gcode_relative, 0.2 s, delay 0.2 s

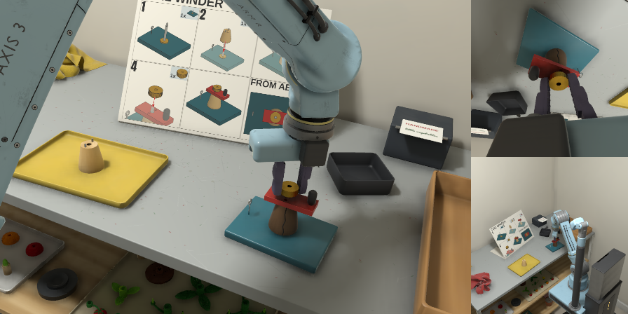R 510 -208 916, 0 0 -100, -56 83 0, 26. Base. Camera -37 -313 1287, 80 30 -52, 40 -92 7

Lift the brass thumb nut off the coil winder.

G91 G1 X1.2 Y5.6 Z0.1 A0.0 B0.0 C25.2 S0.4
